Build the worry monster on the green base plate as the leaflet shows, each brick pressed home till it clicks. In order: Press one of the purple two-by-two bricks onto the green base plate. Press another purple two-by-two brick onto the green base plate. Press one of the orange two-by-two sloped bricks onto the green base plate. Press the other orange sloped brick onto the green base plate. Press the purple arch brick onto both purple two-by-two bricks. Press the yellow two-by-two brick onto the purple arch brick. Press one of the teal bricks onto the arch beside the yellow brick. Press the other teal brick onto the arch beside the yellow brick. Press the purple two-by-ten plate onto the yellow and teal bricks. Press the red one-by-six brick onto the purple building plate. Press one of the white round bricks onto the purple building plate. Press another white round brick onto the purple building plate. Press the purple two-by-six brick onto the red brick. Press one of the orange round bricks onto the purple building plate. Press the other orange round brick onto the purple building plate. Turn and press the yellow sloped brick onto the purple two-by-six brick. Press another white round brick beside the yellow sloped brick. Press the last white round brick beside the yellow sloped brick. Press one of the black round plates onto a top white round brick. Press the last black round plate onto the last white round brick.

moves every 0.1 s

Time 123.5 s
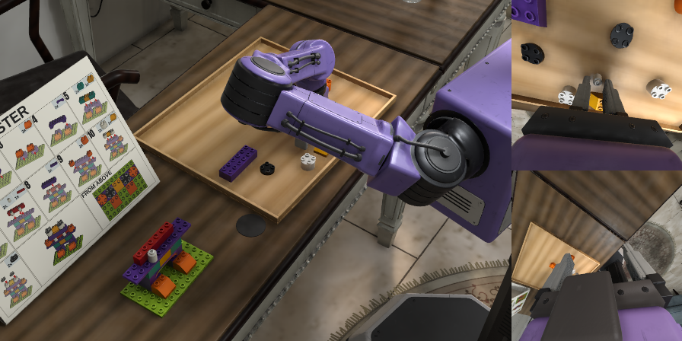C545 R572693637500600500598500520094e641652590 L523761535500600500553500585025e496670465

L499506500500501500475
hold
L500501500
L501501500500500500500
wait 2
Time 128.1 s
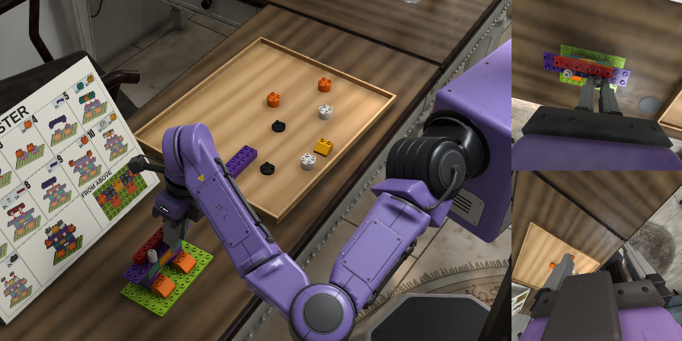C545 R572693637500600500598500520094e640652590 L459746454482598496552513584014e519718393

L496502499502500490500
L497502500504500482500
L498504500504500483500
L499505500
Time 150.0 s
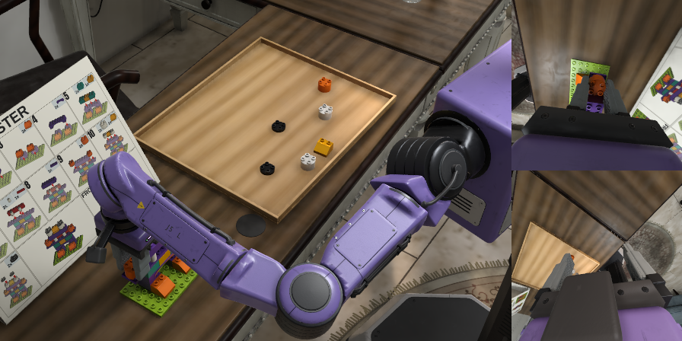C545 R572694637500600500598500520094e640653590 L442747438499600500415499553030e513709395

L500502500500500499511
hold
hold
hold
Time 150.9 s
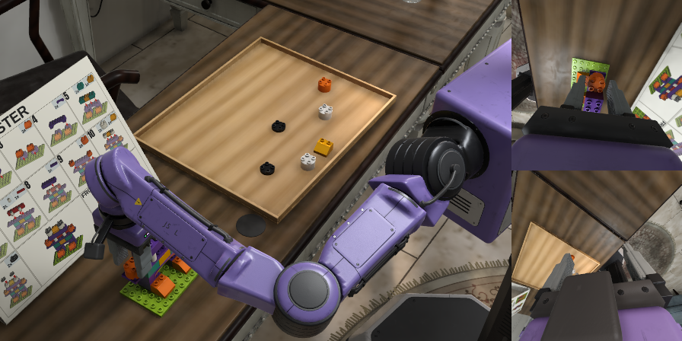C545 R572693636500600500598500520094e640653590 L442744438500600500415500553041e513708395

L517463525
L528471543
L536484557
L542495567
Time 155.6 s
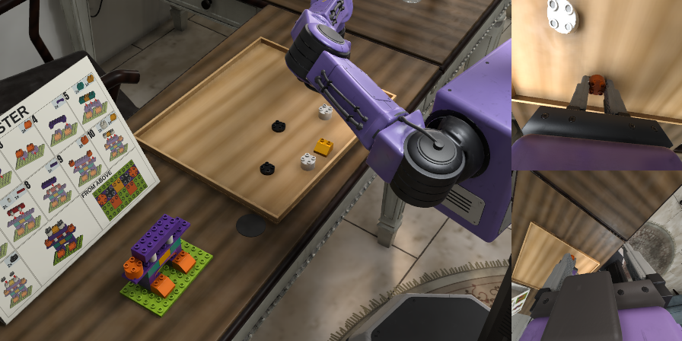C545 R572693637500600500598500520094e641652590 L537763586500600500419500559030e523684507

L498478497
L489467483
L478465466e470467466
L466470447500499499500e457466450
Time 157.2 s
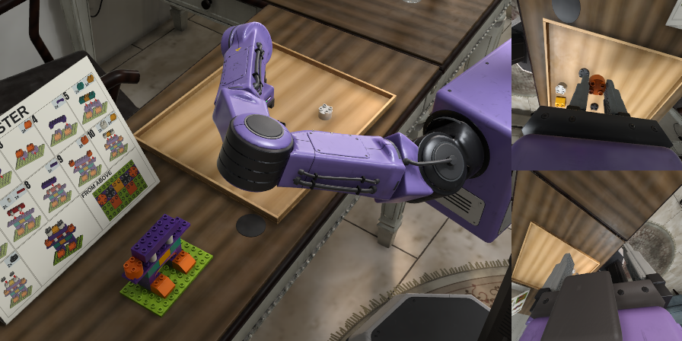C545 R572693637500600500598500520094e640652590 L489738512500600501417499555030e495672428

L454489426
L453489426
L454489427498499500500
L455489429
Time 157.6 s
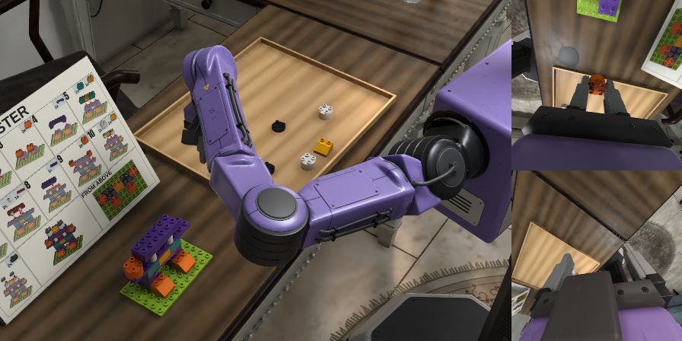C545 R572693636500600500598500520094e640652590 L474733488500600502416499554030e501686408

L457491433498499500500
L464496443
L472502456
L484508473
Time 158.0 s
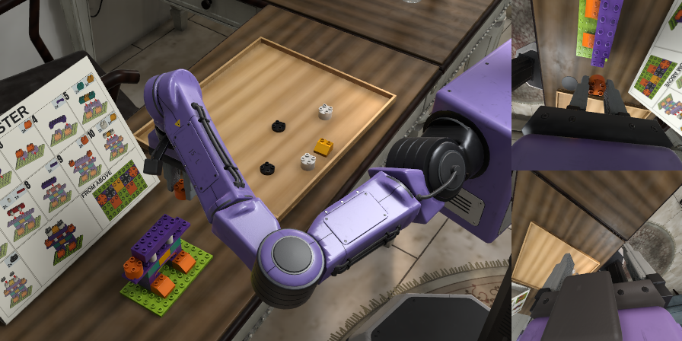C545 R572693636500600500598500520094e640652590 L462731468500600501416500554030e506698400

L492511487
L497510496
L499507499
hold
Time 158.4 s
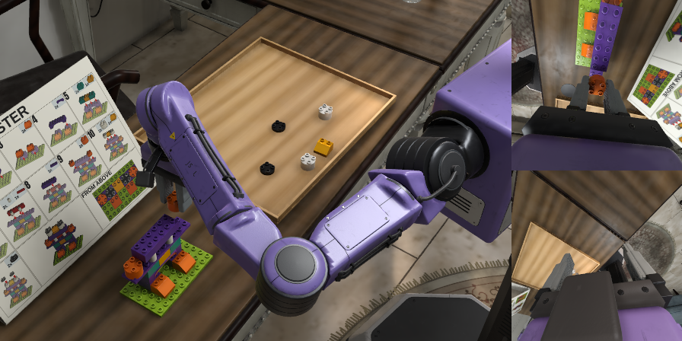C545 R572693637500600500598500520094e640652590 L460734465500600500416500554030e507700399

L500503500
L500502500
hold
hold
L499508501498500500500
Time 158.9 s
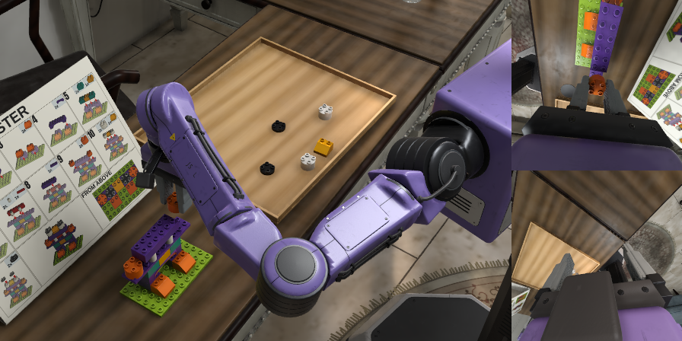C545 R572693637500600500598500520094e640652590 L460734465500600500416500554030e508700399

L499515502496499499500
L499521502494499499500
L500523502494500499500
L500522501494500499500
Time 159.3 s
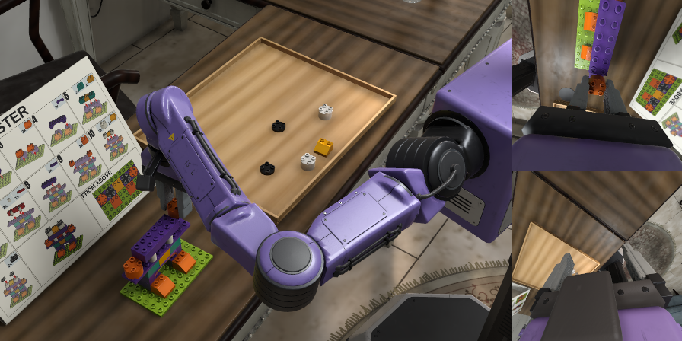C545 R572693637500600500598500520094e640652590 L459740465501600494415504553030e506698400

L500520500495500499500
L500515500
L500511500498500500500
L500506498
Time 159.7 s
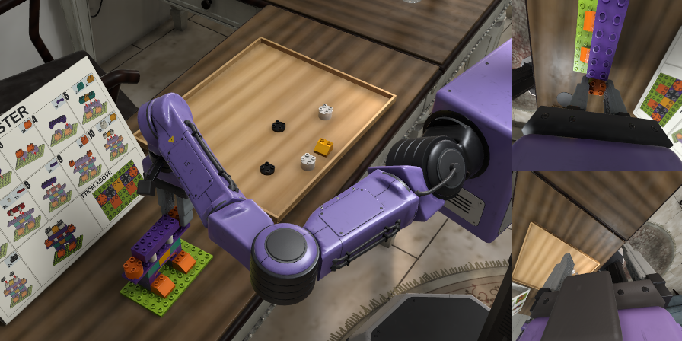C545 R572693637500600500598500520094e640652590 L460745466502599490415507553030e505696402

L501503496501500500500
L501502496506500501500
L501503497511500502500
L500506499510500502500
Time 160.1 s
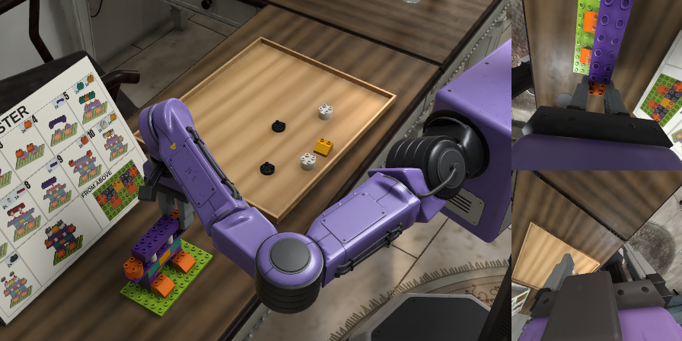C545 R572694637500600500598500520094e640652590 L460746465501600495415504553030e507700399

L500509499
L500510500
L500512500500500500500
hold
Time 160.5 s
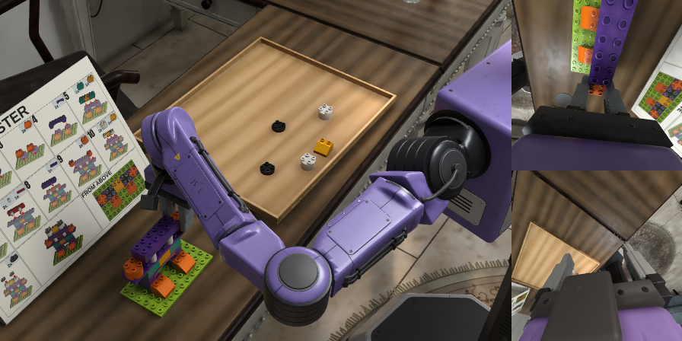C545 R573693637500600500598500520094e641652590 L460746464499600500415499553030e509704398

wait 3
L500506500
L500502500
hold
L500502500500500500511
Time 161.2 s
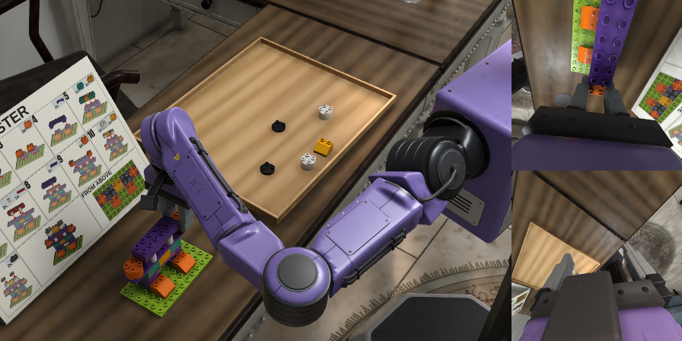C545 R572693637500600500598500520094e640653590 L460747464500600500415500553030e509704398

hold
hold
hold
hold
hold
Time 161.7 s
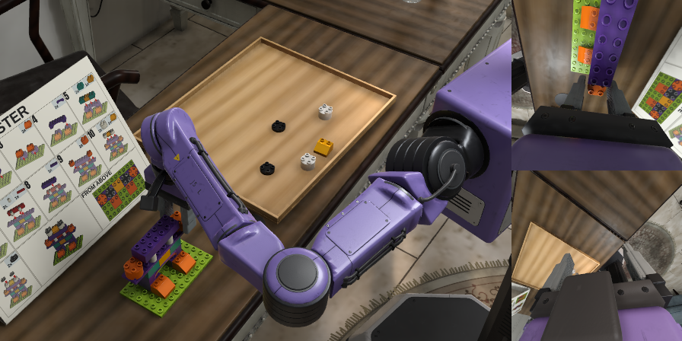C545 R572693637500600500598500520094e640652590 L460747464500600500415500553041e509704398

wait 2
L500491500
L501480501
L508467507
L517463516
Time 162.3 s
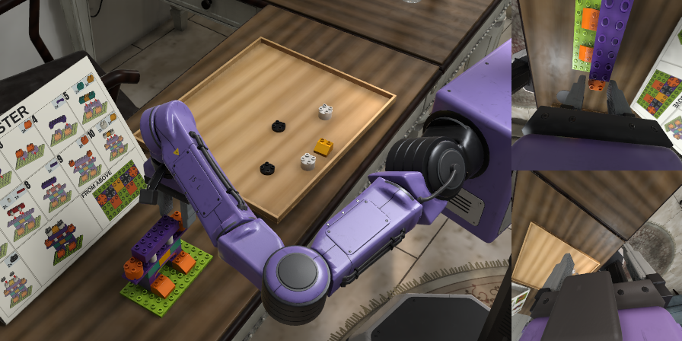C545 R572693637500600500598500520094e640652590 L460743464499600500415500553041e509703398

L532473530
L545490542
L554505549
L558514552
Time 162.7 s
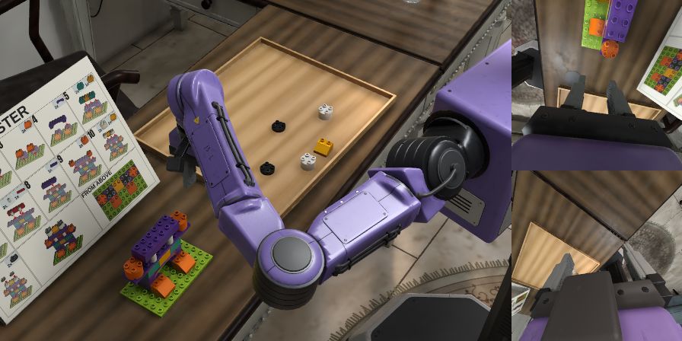C545 R572693637500600500598500520094e640652590 L473735477499600500415499553041e506696401

L559517553
L559519553
L559518553501500499500
L559519553e482458550
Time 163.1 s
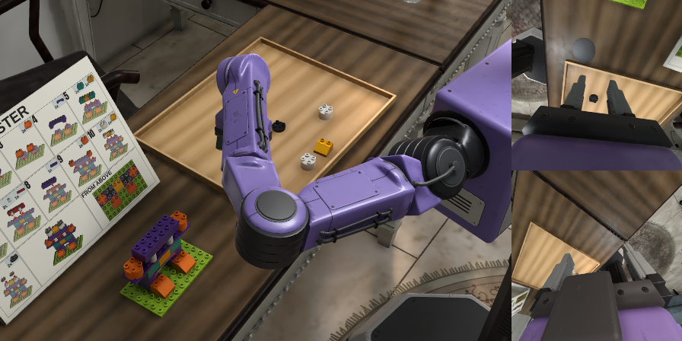C545 R572693636500600500598500520094e640652590 L492740494499600499415500553041e500683411

L559518553e484460559
L559518553e487465566
L558518554e491470572
L558519553e496475576
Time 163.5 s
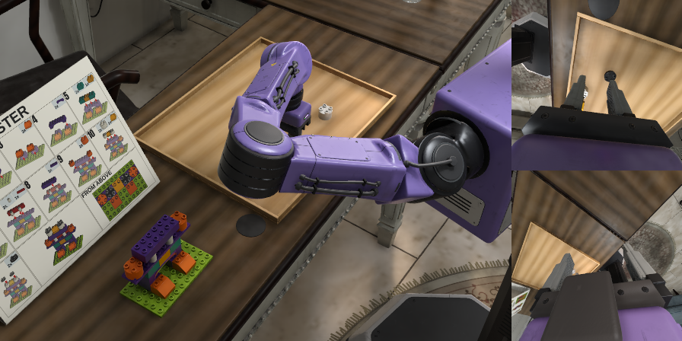C545 R572693637500600500598500520094e640652590 L511746511499600499415500553041e495671432

L556518552e501481575
L552518548e506487571
L543518539e508494558
L532517529
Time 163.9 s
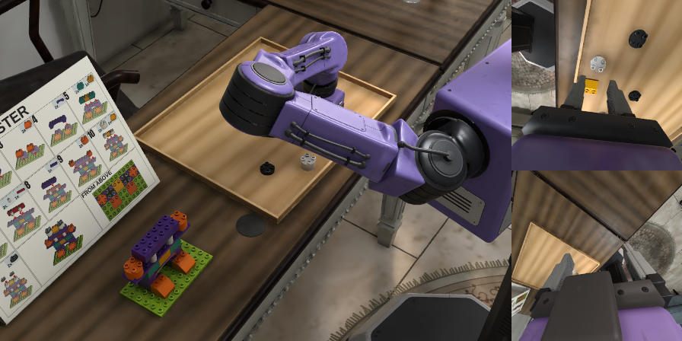C545 R572694637500600500598500520094e641652590 L528751527499600499415500553041e496666457

L519516517
L508514508
L502512503
L500508501
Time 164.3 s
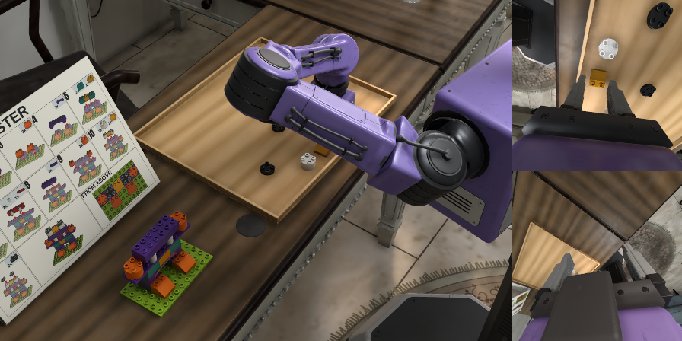C545 R572693637500600500598500520094e640653590 L533756531500600500415500553041e497666464

L500505500
hold
hold
hold
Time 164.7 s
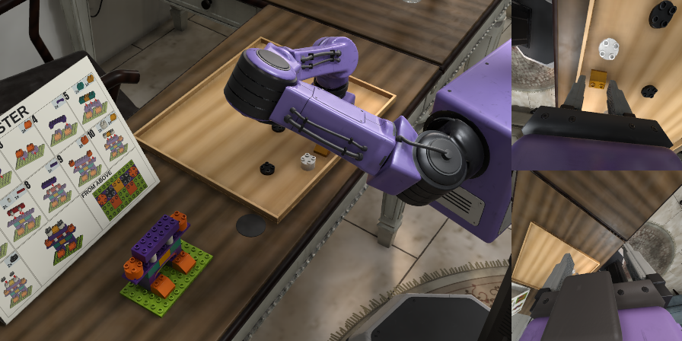C545 R572693637500600500598500520094e640653590 L533757531500600500415500553041e497667465

L499508501
L499514501
L499518501
L499516500
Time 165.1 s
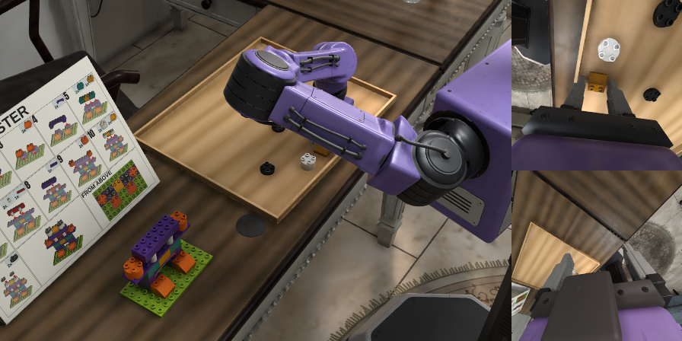C545 R572693637500600500598500520094e640653590 L533760532500600500415500553041e497668466

L500511500
L500506500500500500460
hold
hold
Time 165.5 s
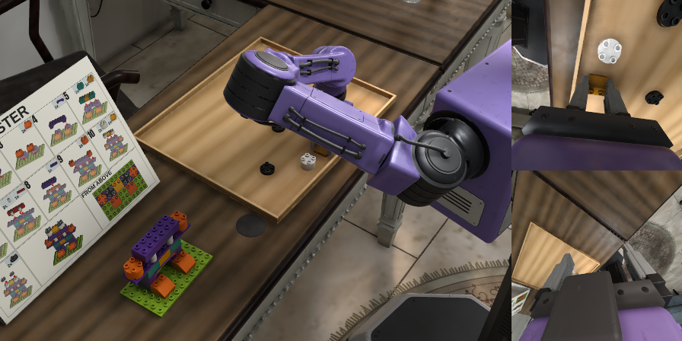C545 R572693637500600500598500520094e640653590 L532762532500600500415500553030e497669467

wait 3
L500490500e499497494
L497478497
L486466486500495500500
L472463472500490500500
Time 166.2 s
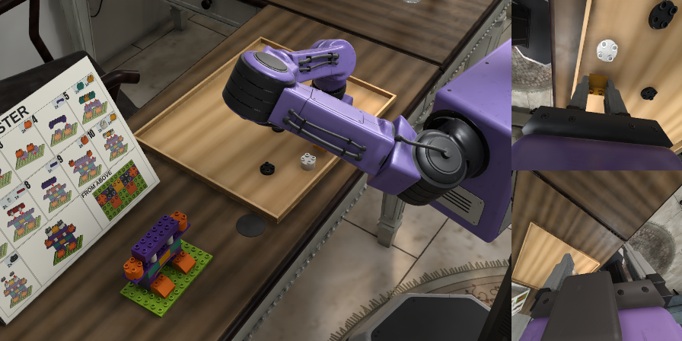C545 R572694637500600500598500520094e640652590 L531757531500600500415500552030e496667463

L456467457500482500500e495493428
L446473446499476500500e497504416
L440479441499470500500e502514412
L439481439499466500500e509521414
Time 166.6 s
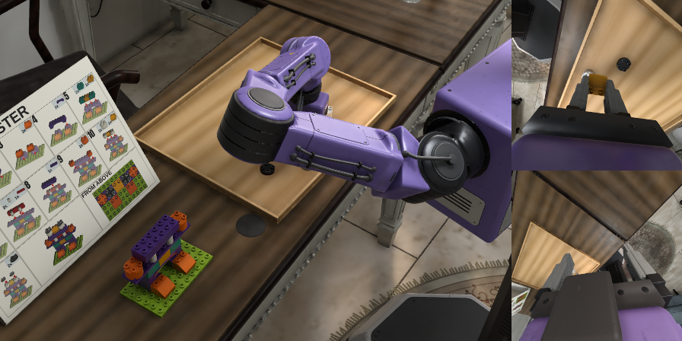C545 R572693636500600500598500520094e640652590 L515746515500600501405500530030e495667437

L439482439499463500500e514531419
L440482439499460500500e517542427
L440483439498459500500e519552436
L439483440498458500500e518560450
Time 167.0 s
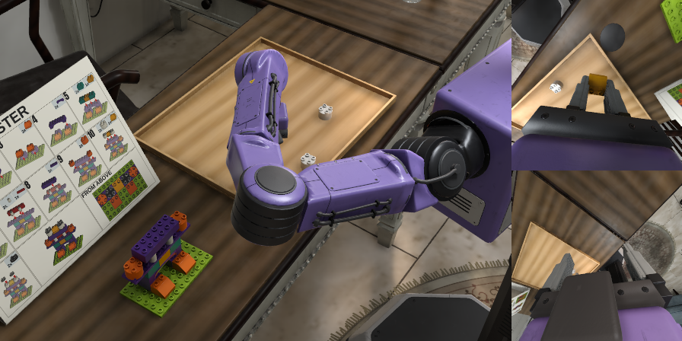C545 R572693637500600500598500520094e640652590 L498740498500600502400500493030e500681411

L439483440498459500500
L438483439498459500500
L438485438498461500500e516536481
L438487438499463500500
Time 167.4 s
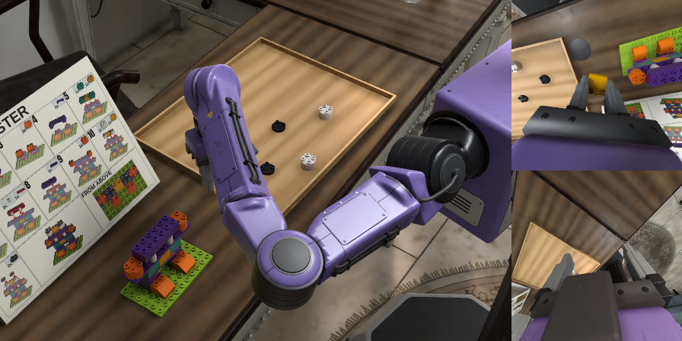C545 R572693637500600500598500520094e640653590 L478734478501600501414501449030e507699400

L439491439499467501500
L442493442499471501500
L452499451498479501500
L464504463498485500500
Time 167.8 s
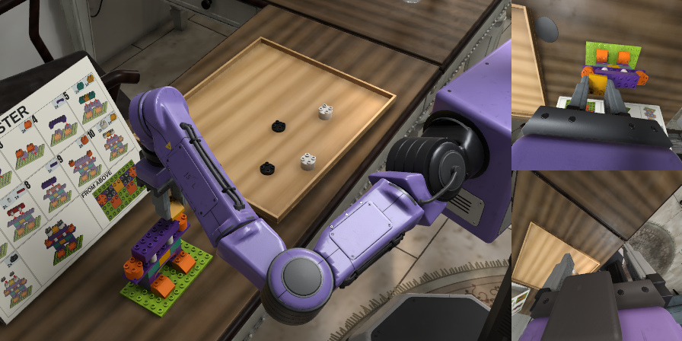C545 R572693636500600500598500520094e640653590 L457731457501600501440501420030e510703397

L478509478
L489511490499496501500
L496510497
L499508499
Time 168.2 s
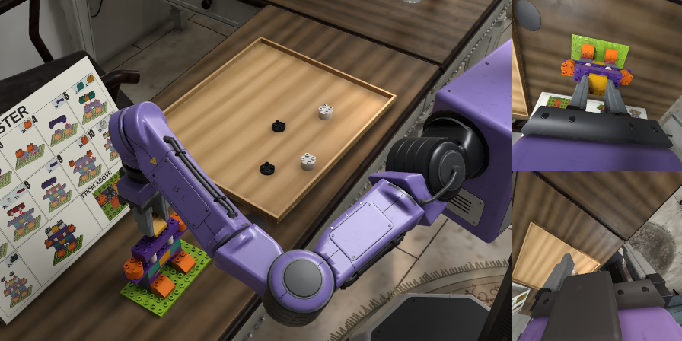C545 R572693637500600500598500520094e640653590 L451733451500600500446500416030e510704397

hold
hold
hold
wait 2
L499502501494500498500
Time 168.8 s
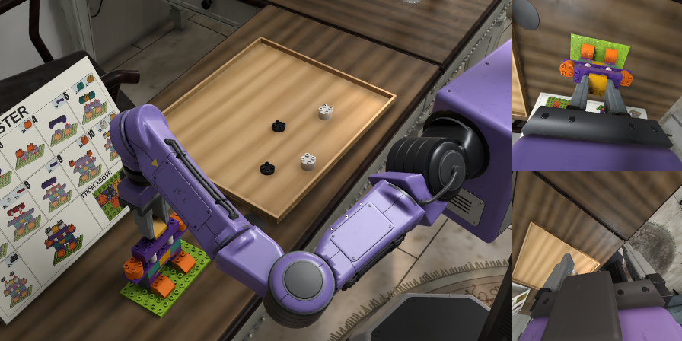C545 R572693637500600500598500520094e640652590 L451734451500600500446500416030e510705397

L499503502489500497500
L499504502
L500505501494500499500
L500505498
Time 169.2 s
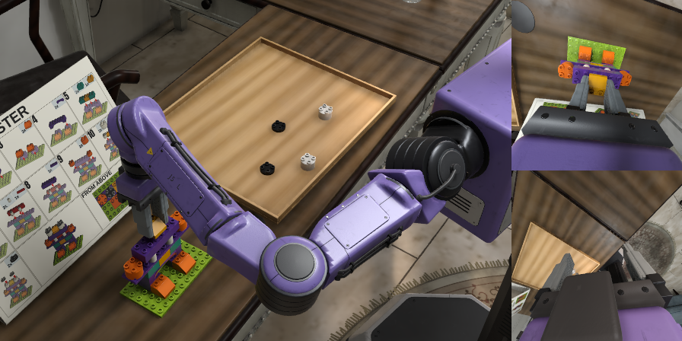C545 R572694637500600500598500520094e640652590 L451735452502599490446493416030e507699399

L501504496
L501503496506500501500
L501503497511500503500
L500506499511500502500
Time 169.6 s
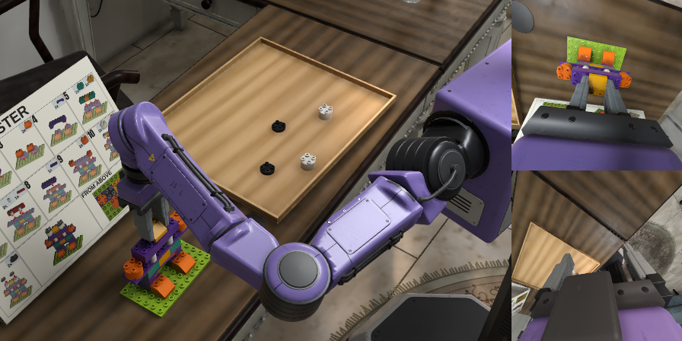C545 R572693637500600500598500520094e640652590 L451736451502600493446495416030e509703398

L500509499
L500511499
L500512500
L500511500
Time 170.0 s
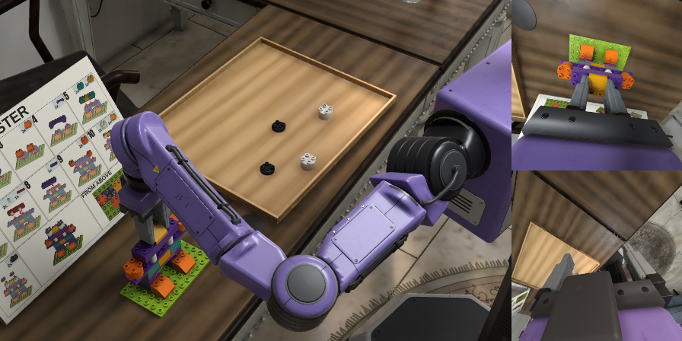C545 R572693637500600500598500520094e640652590 L451737451500600500446500416030e511706396

hold
hold
L500510500500500499500
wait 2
L500506499
L500503500
L500502500
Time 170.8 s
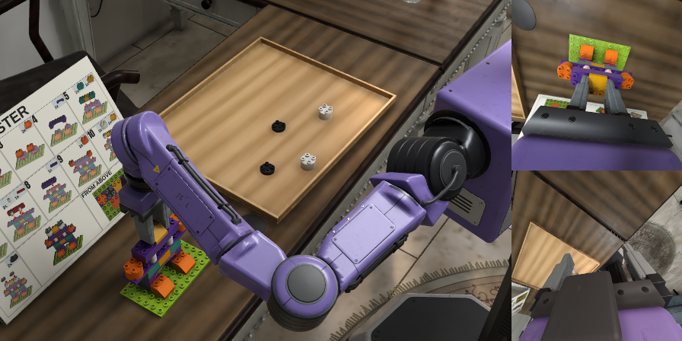C545 R572694637500600500598500520094e640653590 L451737451499600500446500416030e511706396

L500502500500500499511
hold
L500502500500500500500
hold
hold
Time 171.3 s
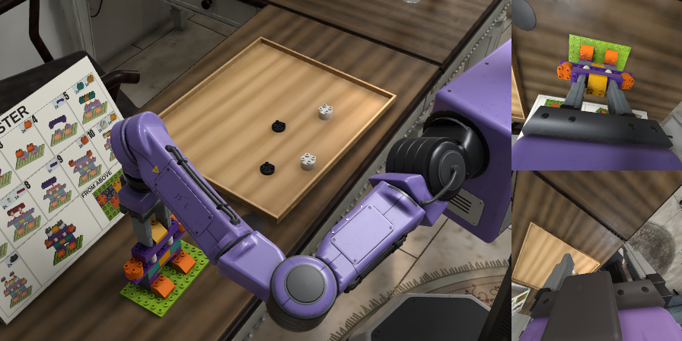C545 R572693637500600500598500520094e640653590 L451737451500600500446500416041e511706396

hold
L501490501
L506480505
L520476519
L537480535500501500500
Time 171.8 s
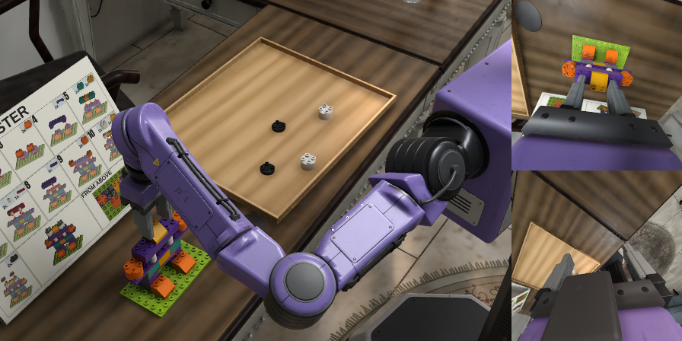C545 R572693636500600500598500520094e640652590 L452733451500600500446500416041e510704397

L551489549500502500500
L558498556500502499500
L562508558500502499500
L563516559500503499500
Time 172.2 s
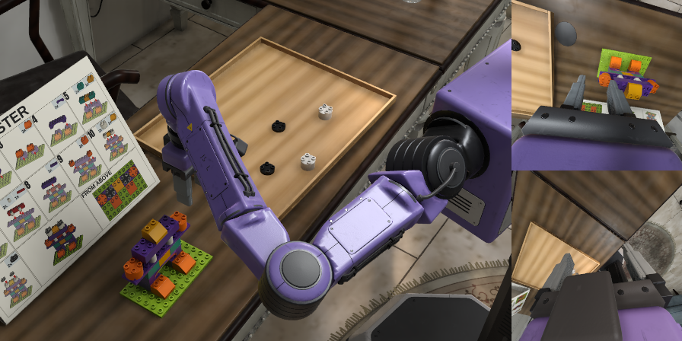C545 R572693637500600500598500520094e640652590 L470730469499600500445499417041e508700398

L563522558500503499500
L562526558501503499500
L561528558501503499500
L561529557501503499500e478452545
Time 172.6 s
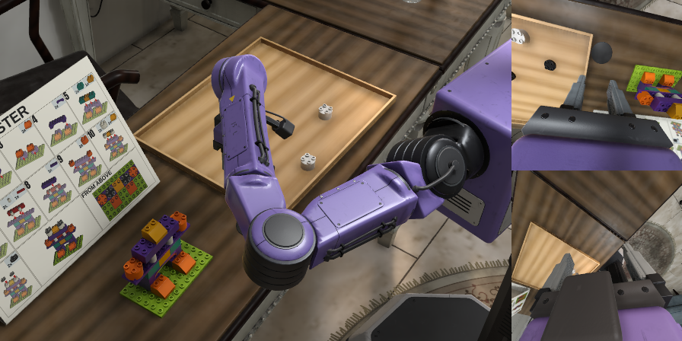C545 R572693636500600500598500520094e640652590 L488736486499600499443499418041e502689406

L561529557501503499500e479448557
L561529557501503499500e481453567
L559528556e485462574
L556528552502502499500e490473575
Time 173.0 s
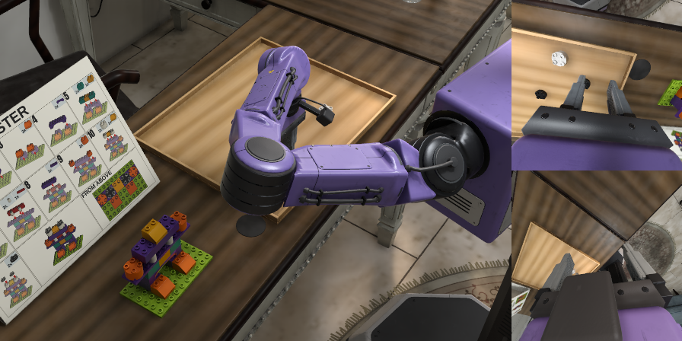C545 R572693637500600500598500520094e640652590 L510746507499600498440498420041e495673427

L546526543502502499500e495483565
L535524532e498492550
L521520519
L510516509
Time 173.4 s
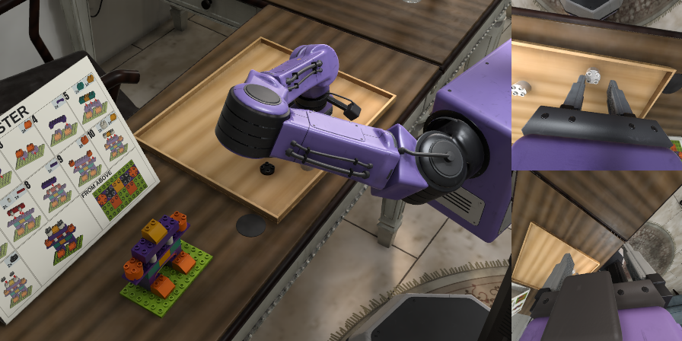C545 R572694637500600500598500520094e640653590 L523753519500600499438499421041e494669447

L503512503
L500509501
hold
hold
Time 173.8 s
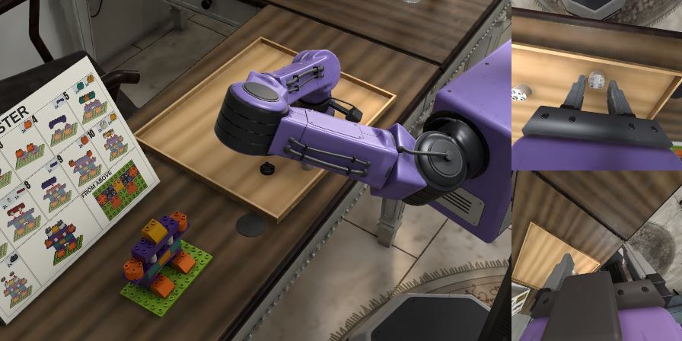C545 R572693636500600500598500520094e640653590 L524756520500600500438500421041e494670449

hold
hold
L499508500
L499515500
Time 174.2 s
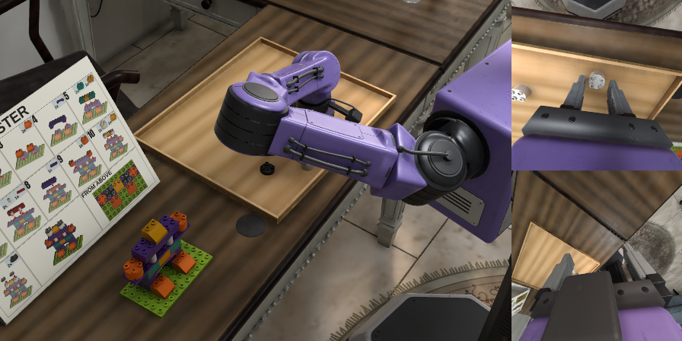C545 R572693636500600500598500520094e640653590 L524757520500600500438500421041e494670449

L499519501
L499517501
L499511500
L499506500500500500460
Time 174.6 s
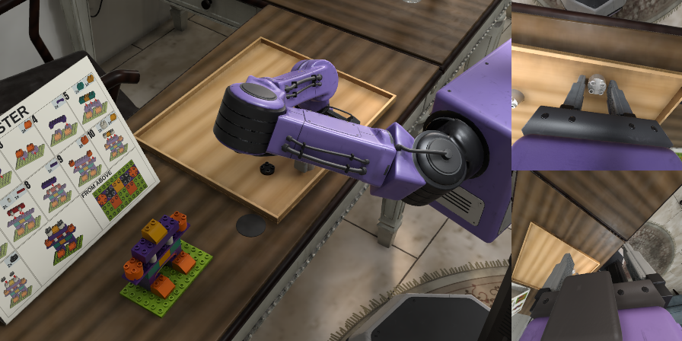C545 R572693637500600500598500520094e640653590 L523762520500600500438500421041e493672451

hold
hold
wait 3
L500491500e500498494
L498479498
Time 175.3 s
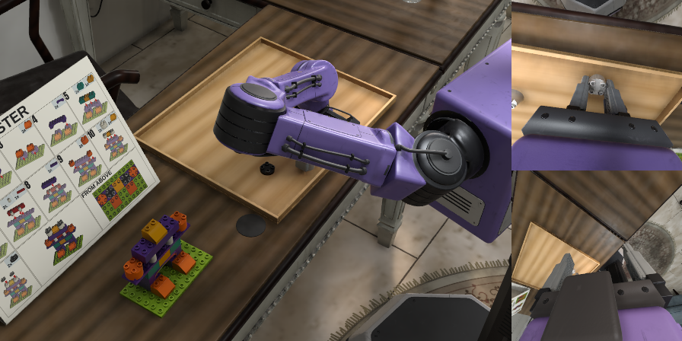C545 R572693637500600500598500520094e640653590 L523762520500600500438500421030e493672451

L488465488500504500500
L476459475500508500500
L461460461500516500500e506509430
L451466451500522500500e509524422
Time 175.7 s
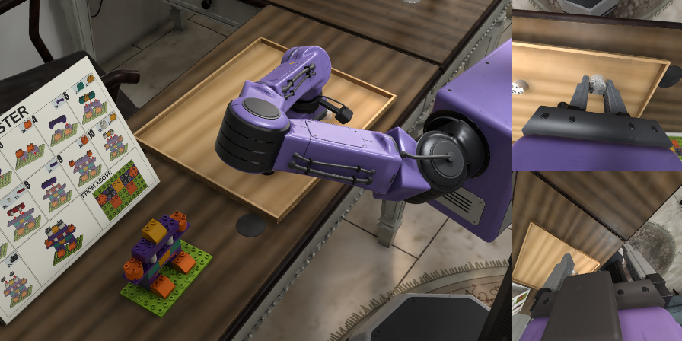C545 R572694637500600500598500520094e640652590 L517749514500600501433501426030e494671436

L445471445499528501500e514535422
L443473443499531501500e519541429
L443474443498534501500
L442473443498537501500
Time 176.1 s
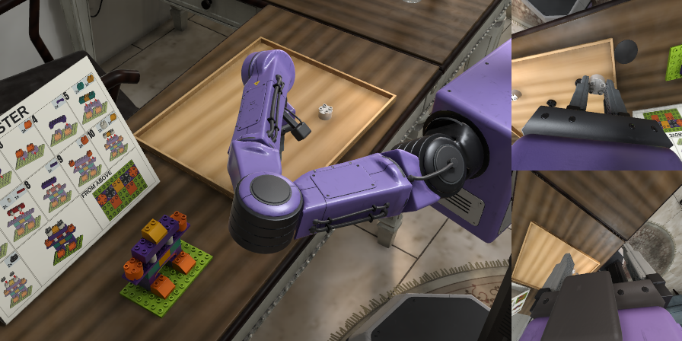C545 R572693636500600500598500520094e640652590 L501741498500600502415501448030e500684411

L442474442498539501500
L441474442499540501500
L441477441499539501500
L441480441498539501500
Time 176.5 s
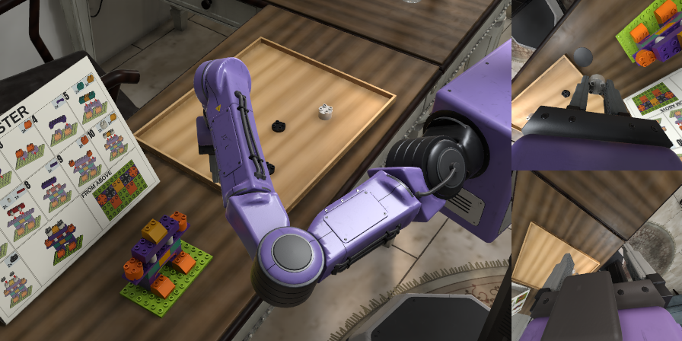C545 R572693636500600500598500520094e640652590 L480730477500600502400500495030e507697400

L440486440498538501500
L439490440498536501500
L440494441499532500500
L444496444499527501500
